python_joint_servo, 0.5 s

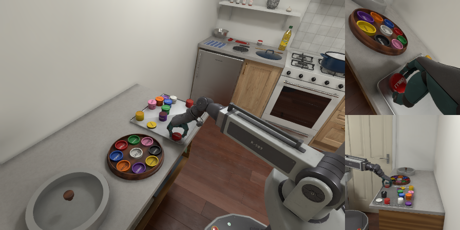R joints 43 88 19 28 -63 -51, 524 -325 885, 0 0 -100, 100 1 0, 47, tips 15 15 122, 24 78 123, 6 76 123, -8 30 75, -17 31 66. Torso joints 600. Camera 508 419 1565, 5 -80 -60, -99 -13 9
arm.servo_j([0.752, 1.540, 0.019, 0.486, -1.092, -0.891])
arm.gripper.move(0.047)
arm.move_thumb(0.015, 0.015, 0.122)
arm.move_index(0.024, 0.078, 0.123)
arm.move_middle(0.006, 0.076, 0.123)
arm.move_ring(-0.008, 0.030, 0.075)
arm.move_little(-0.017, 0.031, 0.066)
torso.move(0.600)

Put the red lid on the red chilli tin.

arm.servo_j([0.824, 1.647, 0.042, 0.410, -1.136, -0.721])
arm.gripper.move(0.032)
arm.move_thumb(0.016, 0.040, 0.116)
arm.move_index(0.023, 0.064, 0.121)
arm.move_middle(0.006, 0.062, 0.119)
arm.move_ring(-0.008, 0.028, 0.068)
arm.move_little(-0.015, 0.031, 0.059)
